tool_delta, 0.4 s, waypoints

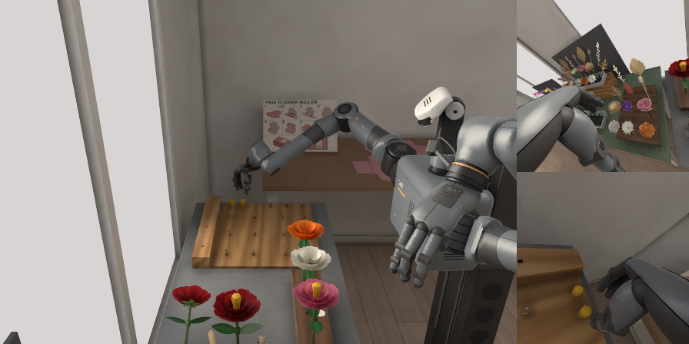R -69 814 1587, 1 100 1, -59 0 81, 36, tips 16 21 123, 26 73 125, 6 73 125, -13 40 67. L 274 438 599, -1 100 0, 80 1 60, 96, tips 17 13 122, 29 -106 123, 6 -107 125, -18 -107 121. Base. Camera 910, 0 42 91, 100 1 0

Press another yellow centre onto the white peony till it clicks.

R501499519500500500499t501500501i500500500m500500500r500500499 L500500500 B500500500
